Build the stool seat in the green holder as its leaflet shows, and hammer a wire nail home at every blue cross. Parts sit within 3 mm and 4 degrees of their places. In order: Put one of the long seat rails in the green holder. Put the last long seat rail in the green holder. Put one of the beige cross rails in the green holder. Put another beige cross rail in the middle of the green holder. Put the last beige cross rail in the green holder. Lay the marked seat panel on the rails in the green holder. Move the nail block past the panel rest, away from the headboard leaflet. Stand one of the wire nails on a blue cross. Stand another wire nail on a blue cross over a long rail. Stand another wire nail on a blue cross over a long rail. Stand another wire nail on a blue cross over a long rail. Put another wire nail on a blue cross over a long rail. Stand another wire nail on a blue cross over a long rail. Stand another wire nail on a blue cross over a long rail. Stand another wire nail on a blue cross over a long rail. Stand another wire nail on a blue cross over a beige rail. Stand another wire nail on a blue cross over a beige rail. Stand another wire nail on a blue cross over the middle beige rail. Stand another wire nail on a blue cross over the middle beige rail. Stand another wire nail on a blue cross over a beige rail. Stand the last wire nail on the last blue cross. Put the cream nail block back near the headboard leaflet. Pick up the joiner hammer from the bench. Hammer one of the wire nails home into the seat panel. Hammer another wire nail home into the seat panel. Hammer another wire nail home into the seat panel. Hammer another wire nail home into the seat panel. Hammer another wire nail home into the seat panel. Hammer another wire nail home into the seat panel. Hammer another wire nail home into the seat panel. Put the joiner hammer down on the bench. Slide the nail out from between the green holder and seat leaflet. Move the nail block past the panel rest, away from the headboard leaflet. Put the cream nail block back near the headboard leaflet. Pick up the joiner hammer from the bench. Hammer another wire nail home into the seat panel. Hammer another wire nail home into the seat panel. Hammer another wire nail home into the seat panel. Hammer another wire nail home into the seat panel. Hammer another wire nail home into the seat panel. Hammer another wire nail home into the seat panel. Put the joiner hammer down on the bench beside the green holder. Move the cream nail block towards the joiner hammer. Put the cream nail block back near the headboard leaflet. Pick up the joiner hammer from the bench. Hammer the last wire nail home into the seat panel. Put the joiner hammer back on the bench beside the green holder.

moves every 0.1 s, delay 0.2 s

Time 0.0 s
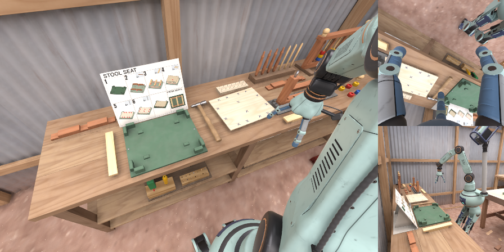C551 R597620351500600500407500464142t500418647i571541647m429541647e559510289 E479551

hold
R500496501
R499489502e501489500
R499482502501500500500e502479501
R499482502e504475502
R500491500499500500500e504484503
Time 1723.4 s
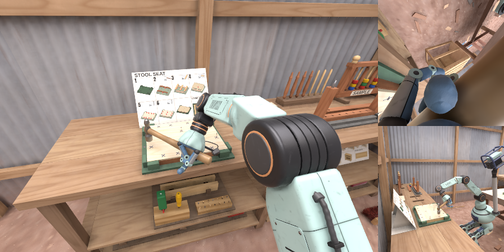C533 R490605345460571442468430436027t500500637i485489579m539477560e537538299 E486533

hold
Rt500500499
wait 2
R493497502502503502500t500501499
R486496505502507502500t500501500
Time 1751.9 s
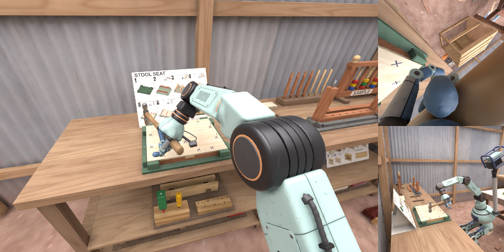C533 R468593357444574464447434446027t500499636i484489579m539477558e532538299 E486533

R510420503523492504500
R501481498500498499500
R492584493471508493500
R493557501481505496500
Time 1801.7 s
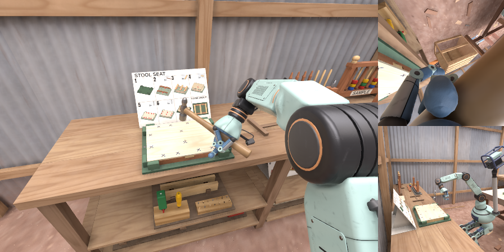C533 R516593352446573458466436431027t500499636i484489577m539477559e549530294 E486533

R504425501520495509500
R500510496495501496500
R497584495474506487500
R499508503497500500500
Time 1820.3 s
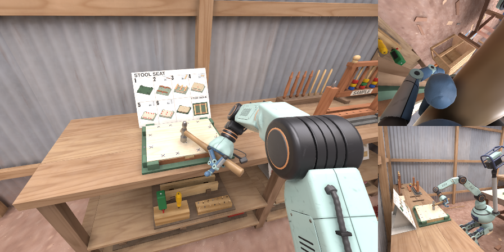C533 R515610350448568448459427445027t500499636i485489578m539477558e548538300 E486533

R497562496479504491500
R501446507514496507500
R502432503513495506500
R500523495488502494500
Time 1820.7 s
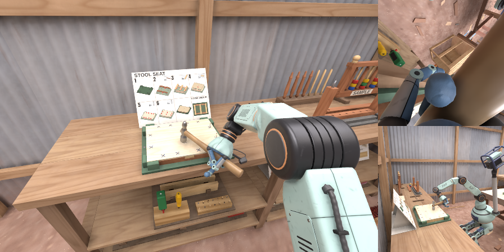C533 R514613350448567447457426448027t500499636i485490577m539477560e548539301 E486533

R498582492473506487500
R499497503500499500500
R504420506521495509500
R500482500499499500500
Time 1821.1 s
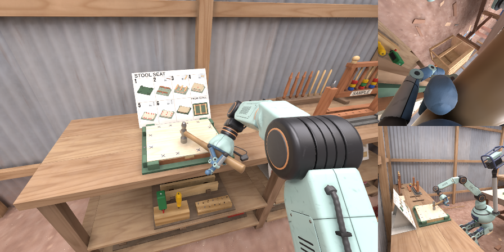C533 R514613350449566444456425451027t500499636i484490577m540477561e548541303 E486533

R499581491471505486500
R498544498484502493500
R502429508520496509500
R500445502509496504500
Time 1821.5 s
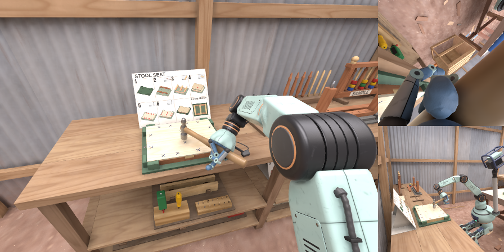C532 R515606351449568448458427446027t500499636i484489578m539477558e547542305 E486533

R499549493481503491500
R498575494475505489500
R500475505506498504500
R503424504518495507500
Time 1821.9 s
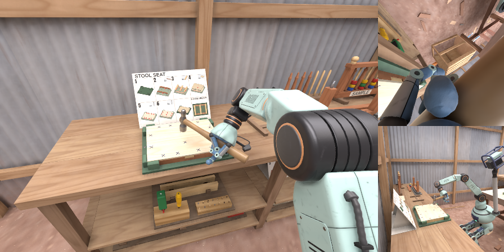C533 R514607351450568446458427447027t500500636i485490578m539477559e548539303 E486533

R500502497495500497500
R498585491472506487500i529523443
R499522501492502497500
R504420507522495509500
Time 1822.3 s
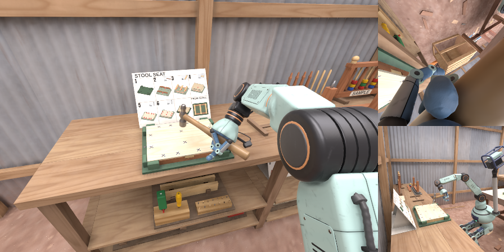C532 R515601352449570450460429442027t500500636i484490578m539477558e548536300 E486533

R500462502504497502500
R498572491474505487500
R498562496479504491500
R501448507515496507500
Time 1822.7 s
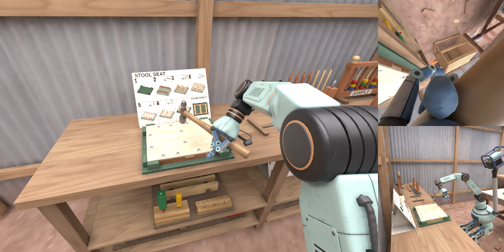C533 R515594353446571455465433435027t500500636i484490578m539477558e549534297 E486533

R502432503514495506500
R499524495488502494500
R498582492473506488500
R500498503500499501500
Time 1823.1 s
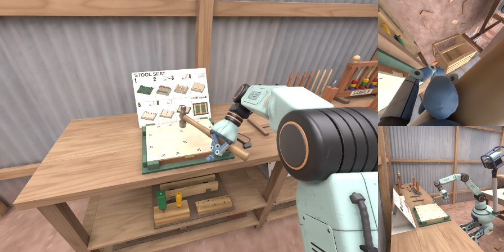C533 R515596352447571454463431437027t500500636i485490578m539477558e549533297 E486533

R504420506521495509500
R499481500499499499500
R498582490472506486500
R498542499485502494500
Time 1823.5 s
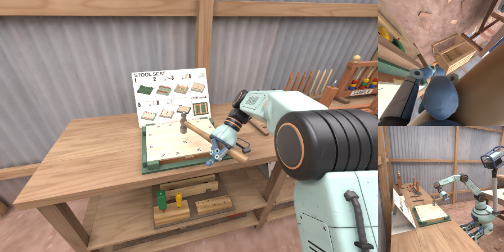C533 R515596352446570454464431437027t500499636i485489578m539477558e549533296 E486533

R503429508520495509500
R501445502510496504500
R499551492481504490500
R497575494475505489500
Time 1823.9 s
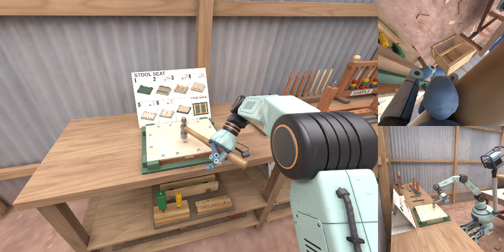C533 R515607351448568449460427444027t500499636i485489578m539477558e549534297 E486533

R500474505506498504500
R503424505518495508500i528523444
R500502497495500497500
R498588491471506486500
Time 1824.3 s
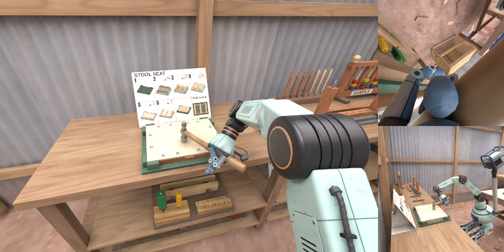C533 R515606351448569449460428444027t500499636i485489578m539477557e549537299 E486533

R498544500485503494500
R503460507509498504500
R501456506504497503500
R501483503
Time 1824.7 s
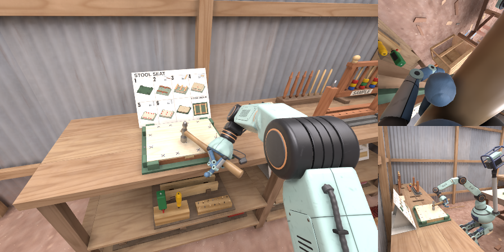C533 R514615350449566445457425450027t500499636i485490577m540476563e548539302 E486533

R500502500497500499500
R500504499498501499500
R500502499
R501500500501500500500i528523443
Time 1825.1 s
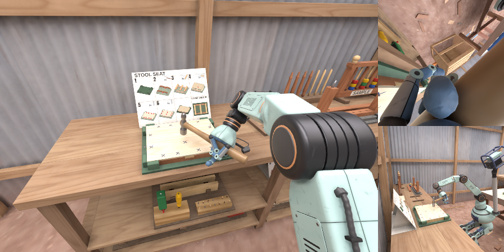C533 R515603352448568448460427444027t500499636i485489578m539477558e548538301 E486533

hold
R500498501503500501500
hold
hold
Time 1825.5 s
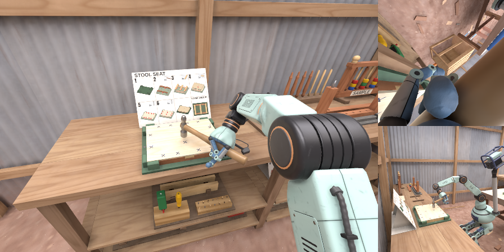C533 R515604352449567446458426447027t500499636i485489578m539477558e548539302 E486533

hold
R501466501512498506500
R501449501516497509500
R499517493496502499500
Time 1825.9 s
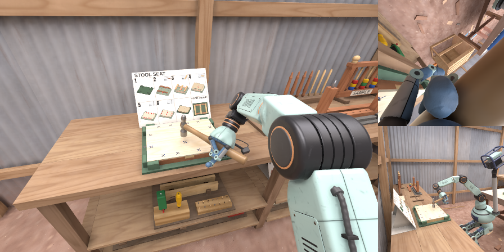C533 R515604352449567447459426447027t500499636i485489578m539477558e548539301 E486533

R497600489472507487500
R498546498487503494500
R503430508522496509500i529522444
R500446502510496504500
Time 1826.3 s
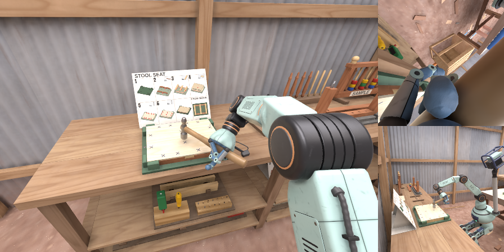C533 R514612350449564442456423454027t500499636i485490577m539477561e548542305 E486533

R499551492481503490500
R497576494475504489500
R500473505507498504500
R503424504518495507500
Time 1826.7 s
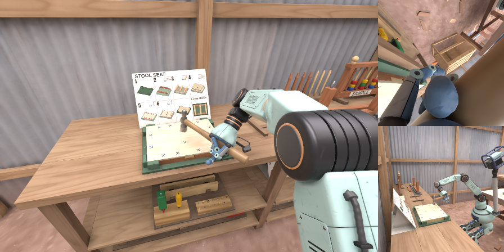C532 R514600352447569451461428442027t500500636i485490577m539477558e548539303 E486533

R500503497494500497500
R498585491471506487500
R498523501491501497500
R503420507522495509500m443529456
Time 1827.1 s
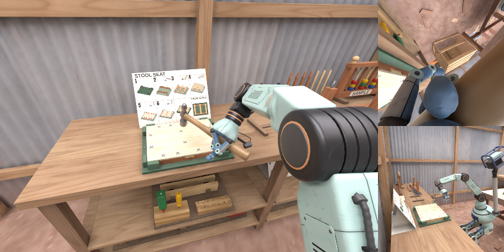C532 R514601352447569450460428443027t500500636i485490578m539477558e548536300 E486533

R500463501505497502500i529523443
R499570491475505488500
R497575496
R500482507505499503500
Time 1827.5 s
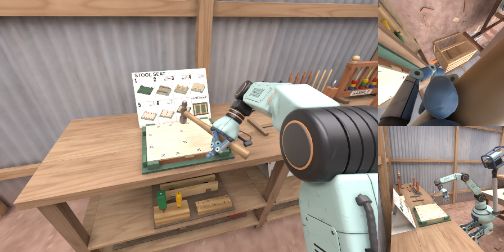C532 R514597352446570453463430439027t500500636i485490578m539477558e549534298 E486533

R502452506507497503500
hold
R501497501497500499500
R500504500
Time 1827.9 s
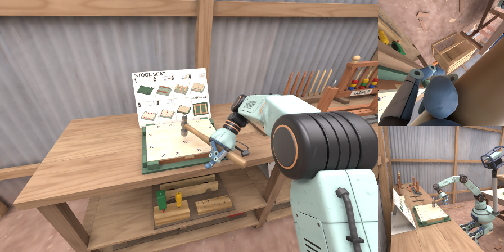C533 R514605352446568450460427445027t500499636i485490577m539477558e549537300 E486533

R500503499499500500500
R500500499500500500500
hold
hold
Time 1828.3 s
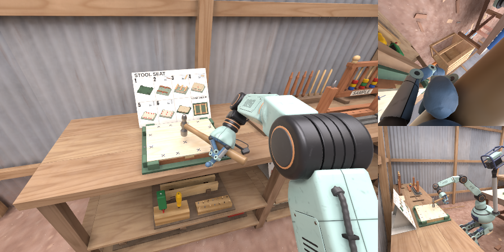C533 R514604352447566447459425447027t500499636i485490578m539477558e549539302 E486533

hold
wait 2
R508497502502503501500
R518494504501507501500
R528492506500510500500
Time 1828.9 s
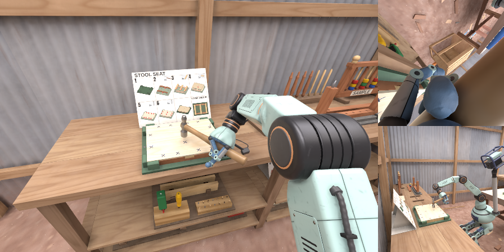C533 R514604352448566446459425448027t500499636i485490578m539477558e548539302 E486533

R533491507499512500500
R534490507499513500500
R533491506499513500500
R526494505500510500500
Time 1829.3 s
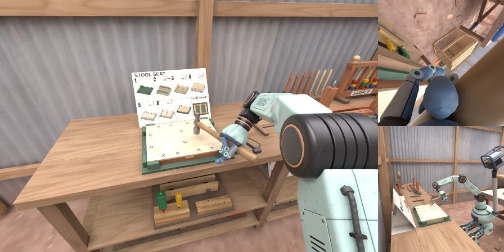C533 R525601355441565452452424457027t500499636i485490578m539477558e554538301 E486533

R518497504501506500500
R509498502
R502498501502501500500
R500499500
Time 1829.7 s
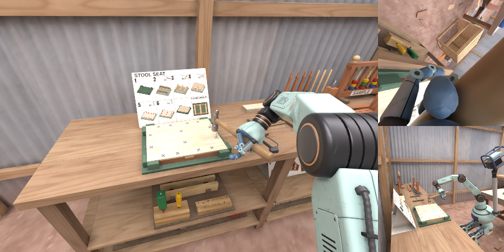C533 R535599357435564458446423467027t500499636i485490578m539477558e560537300 E486533

hold
hold
hold
hold
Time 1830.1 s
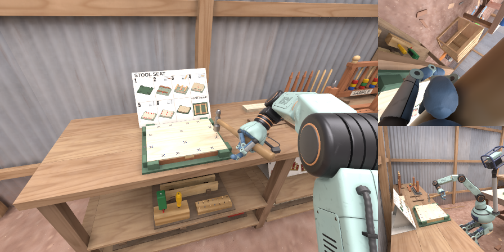C533 R537599357434563459445423469027t500499636i485490578m539477558e560537300 E486533

R498449504521497500500
R496418505533495500500
R498493497507499498500
R502593494473504497500
R501547502487502500500
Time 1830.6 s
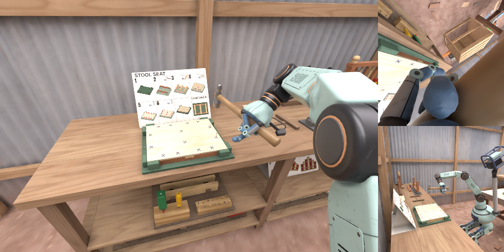C533 R536579359436572474446434448027t500499636i485490577m539477558e558529293 E486533

R498426505526496503500
R498442498519497501500
R502562493481503497500
R503573501478504498500
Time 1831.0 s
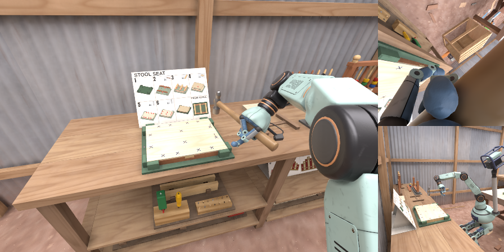C533 R535580359436572473447433448027t500499636i484490577m539477558e558531294 E486533

R499457505515498502500
R498420501528496502500
R501522494496501499500m443528459
R503586498474504498500
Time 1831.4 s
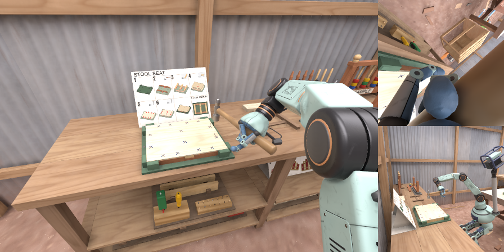C533 R535584359436570470446430452027t500499636i484489578m539477558e559533296 E486533

R501499504502500501500
R498414504530496502500
R500483495508499499500
R503587495475504498500
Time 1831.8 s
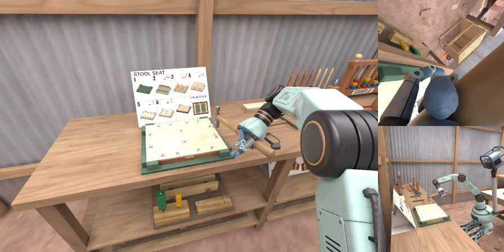C533 R536589358436569466446428457027t500499636i484489578m539477558e559535297 E486533

R501535503491502500500
R498418506528496502500
R498450497518498500500
R502571493479504498500
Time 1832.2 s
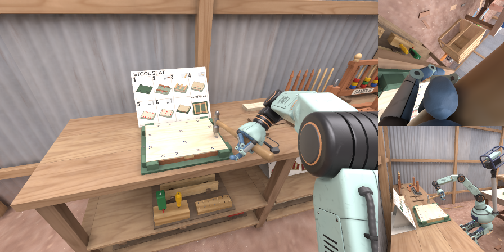C533 R536593357436568464445426461027t500499636i484489578m539477558e559536298 E486533

R502564501481503500500
R499446506520497502500
R498427500526496501500
R501534493491502498500
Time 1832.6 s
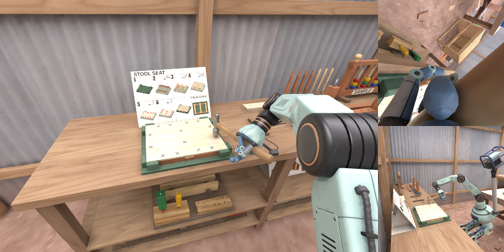C533 R536598357435566461445424465027t500499636i484489578m539477558e559537298 E486533

R503583498475504498500
R500485505506499501500
R498415504530496502500
R500497494504500500500i529523442
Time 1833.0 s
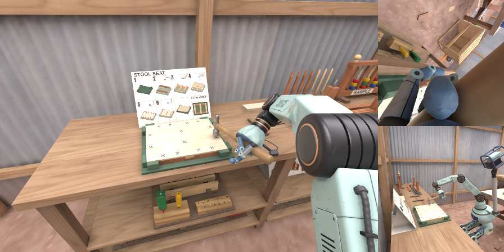C533 R536602356436564458444424468027t500499636i484489578m539477558e559538299 E486533

R503588495474504498500
R501522504494501500500
R498415506530496502500
R499462497514498500500
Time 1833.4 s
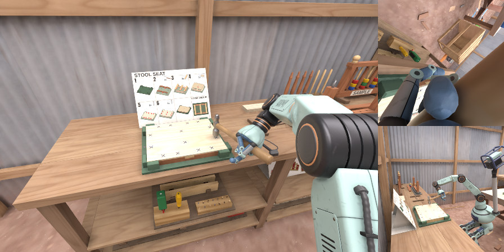C533 R536605356436564457444423470027t500499636i484489578m539477558e559538299 E486533

R503580493476504498500
R502555502483503500500
R498433506523496502500
R497435500521496500500
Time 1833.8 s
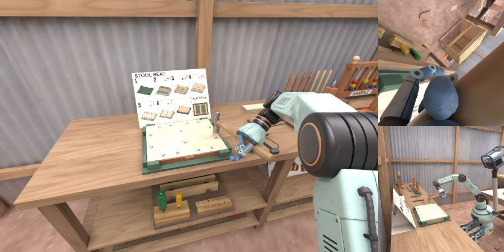C533 R536605356436564457444423470027t500499636i484489578m539478558e559536298 E486533

R501550493485502498500
R503578499476504499500
R500472505510499501500
R498418503529496502500
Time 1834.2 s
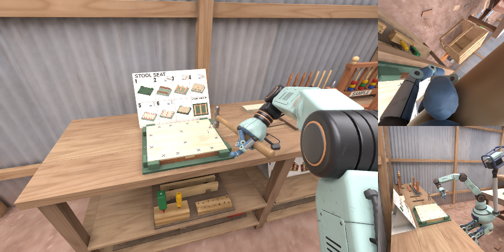C533 R536602356436565458443424468027t500499636i484489578m539478558e559535297 E486533

R501511493499500499500
R503588495473505498500
R501511504498501501500
R498414506530496502500
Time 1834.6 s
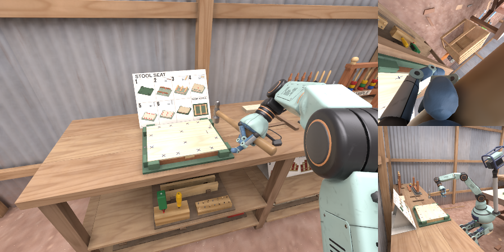C532 R536591359437569466445428458027t500499636i484489578m539478558e559533298 E486533

R499474497510499499500
R502583492474504497500
R502545501486502500500
R498425508526496503500
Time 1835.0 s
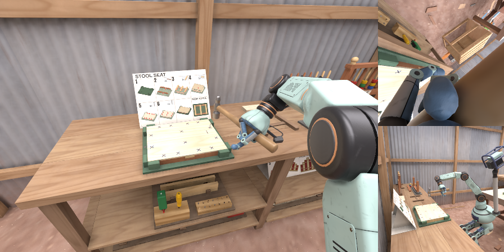C532 R536594358436569464444427461027t500500636i484489578m539478558e558531295 E486533

R498445500518497501500
R502562492480503497500
R503589498471504498500
R501507504498500501500
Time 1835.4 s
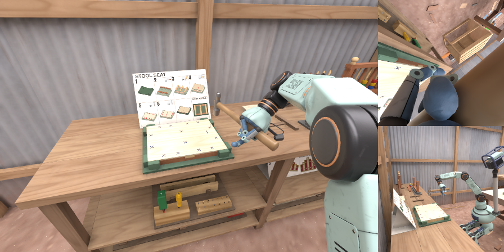C532 R536585359436571470446431452027t500499636i484489578m538478558e558530295 E486533

R500461504512499500500
R499482503504499500500
R501507501497500500500
R501511499497501500500
